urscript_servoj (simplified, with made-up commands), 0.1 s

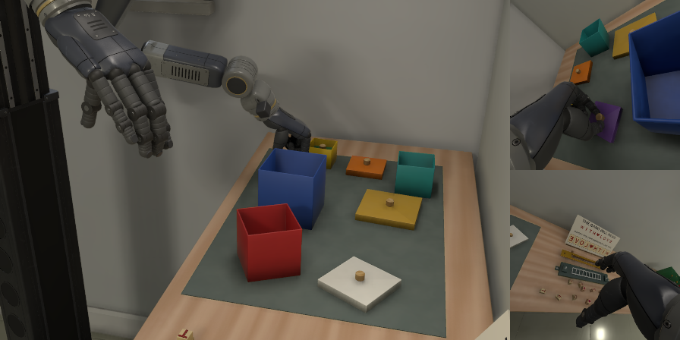R joints 59 57 -62 119 44 -98 34, 463 -240 357, 0 0 -100, 100 0 0, 96, tips 15 -12 123, 21 106 124, 4 106 125, -13 107 122, -28 104 102. L joints 14 -20 12 100 -12 -46 28, 324 376 35, 0 0 -100, -69 -72 0, 4, tips 15 -32 124, 16 -58 126, 6 -44 71, -10 -40 63, -21 -39 56. Torso joints 750. Base. Camera 966 -708 625, -51 74 -43, 82 57 0
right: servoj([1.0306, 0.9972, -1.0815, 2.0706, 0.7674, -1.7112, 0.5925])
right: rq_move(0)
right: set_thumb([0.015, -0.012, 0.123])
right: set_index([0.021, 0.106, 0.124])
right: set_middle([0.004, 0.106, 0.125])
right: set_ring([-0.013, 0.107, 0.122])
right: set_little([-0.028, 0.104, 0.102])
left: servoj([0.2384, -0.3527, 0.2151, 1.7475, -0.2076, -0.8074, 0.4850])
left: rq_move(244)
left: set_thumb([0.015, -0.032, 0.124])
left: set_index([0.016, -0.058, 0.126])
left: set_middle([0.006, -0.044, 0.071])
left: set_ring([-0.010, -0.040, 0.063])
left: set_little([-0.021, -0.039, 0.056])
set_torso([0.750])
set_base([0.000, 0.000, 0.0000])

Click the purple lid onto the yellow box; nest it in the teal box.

left: servoj([0.2424, -0.3363, 0.2483, 1.8184, -0.1715, -0.8907, 0.4368])
left: rq_move(255)
left: set_thumb([0.016, -0.037, 0.122])
left: set_index([0.017, -0.053, 0.124])
left: set_middle([0.006, -0.044, 0.069])
left: set_ring([-0.010, -0.041, 0.061])
left: set_little([-0.021, -0.040, 0.054])
